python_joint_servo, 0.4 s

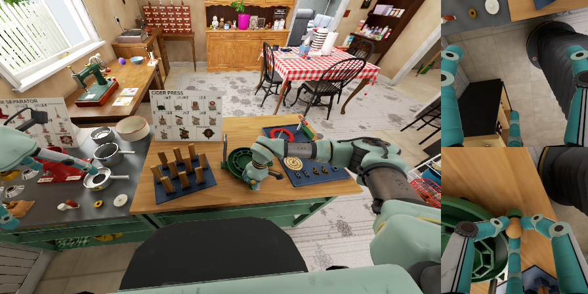R joints 70 41 -95 110 -139 94 103, 432 -170 52, 0 -1 -100, -50 86 -1, 16, tips 0 -16 145, 14 8 145, -13 8 144. L joints 103 77 -68 132 -125 149 -69, 294 380 365, 0 0 -100, 36 -93 0, 142, tips 0 82 147, 71 -41 147, -71 -41 147. Torso joints 429. Base. Head -4 47. Camera 102 17 665, 68 -6 -73, -8 -100 2
right.servo_j([1.223, 0.711, -1.655, 1.914, -2.419, 1.636, 1.801])
right.gripper.move(0.016)
right.move_thumb(0.000, -0.016, 0.145)
right.move_index(0.014, 0.008, 0.145)
right.move_middle(-0.013, 0.008, 0.144)
left.servo_j([1.789, 1.339, -1.195, 2.304, -2.190, 2.602, -1.210])
left.gripper.move(0.142)
left.move_thumb(0.000, 0.082, 0.147)
left.move_index(0.071, -0.041, 0.147)
left.move_middle(-0.071, -0.041, 0.147)
torso.move(0.429)
base.move(0.000, 0.000, 0.000)
head.move(-0.077, 0.823)

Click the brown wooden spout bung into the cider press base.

right.servo_j([1.231, 0.716, -1.656, 1.929, -2.417, 1.648, 1.805])
right.gripper.move(0.017)
right.move_thumb(0.000, 0.010, 0.129)
right.move_index(-0.017, -0.010, 0.121)
right.move_middle(0.018, -0.010, 0.120)
left.servo_j([1.792, 1.341, -1.194, 2.308, -2.188, 2.604, -1.211])
base.move(0.000, 0.000, 0.001)
